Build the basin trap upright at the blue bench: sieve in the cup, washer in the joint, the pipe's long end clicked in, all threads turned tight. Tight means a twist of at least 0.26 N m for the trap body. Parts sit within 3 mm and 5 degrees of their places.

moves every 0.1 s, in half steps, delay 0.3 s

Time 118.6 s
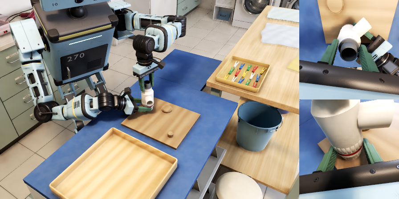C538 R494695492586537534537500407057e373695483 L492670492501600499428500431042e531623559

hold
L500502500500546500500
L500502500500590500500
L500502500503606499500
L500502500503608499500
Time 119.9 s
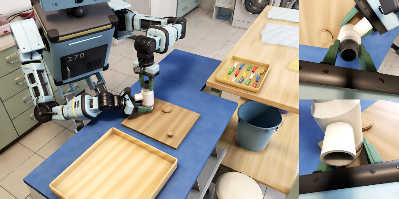C538 R494695492586538534536500407057e374695483 L491670492499600500427500568041e531625559

L501502498501608498500
L500502500501608498500
L502502501501608498500
L502502501501608498500
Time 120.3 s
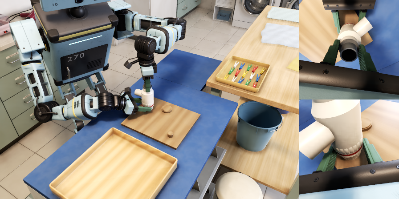C538 R494695492586538534536500407057e374695483 L492670492499600500498500600041e531626559

L503502499501608498500
L501502498503608499500e500498500
L501502498501608498500
L500504500501602498500
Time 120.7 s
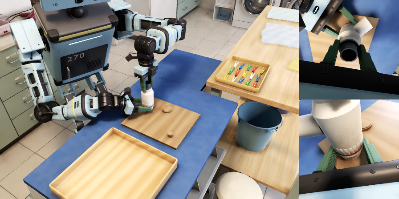C538 R494695492586537534536500407057e374695483 L491670492500600499571501571041e531627559

L502502501501564498500
L502502501501524498500
L500502500
hold
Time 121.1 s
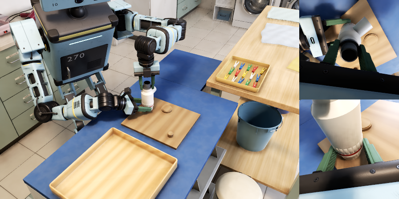C538 R494695492586537534536500407057e374695483 L491670492499600500600501500042e531627559

R500500500500496500519 L500502500501502498521
hold
hold
hold
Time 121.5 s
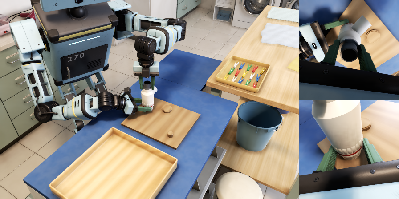C538 R494695492587537533535500406057e373696483 L492670492499600500600501491041e531627559

R497500501 L500498500
R490498497 L500488500
R483498494 L498474499
R469494487 L498452499
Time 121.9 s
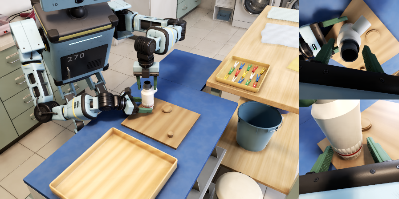C538 R494695492586538534537500407076e374695483 L492670492500600500599500490062e531627558

R456490481 L498438504499498502500e496464498
R446478478 L495438515499490502500e500452509
R441468476 L491450527500480500500e505452518
R438462477e470496488 L485464540500470500500e508464526
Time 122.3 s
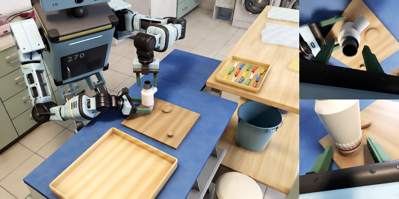C538 R490694491586538534537500407076e370695482 L492665492500600500599500490062e530624558

R442456477e454492480 L484474548500464500500e510478529
R455464483 L485478550500462500500e510482529
R470476488 L485482546500464500500
R487488494 L487486536499472502500
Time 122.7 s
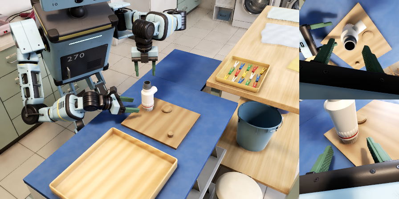C538 R478688485586538534537500407076e360695478 L490654498500600500600500504062e531615562

L493492523499482502500
R502500501 L497496512502492501500
hold
hold
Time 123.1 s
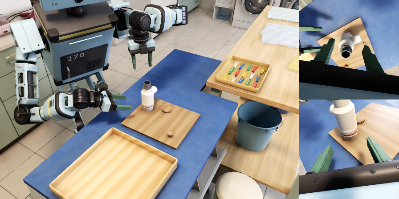C538 R471682483586538534537500407076e354692475 L487650507500600499596500529062e533612567

L500500500500500500500
hold
hold
hold
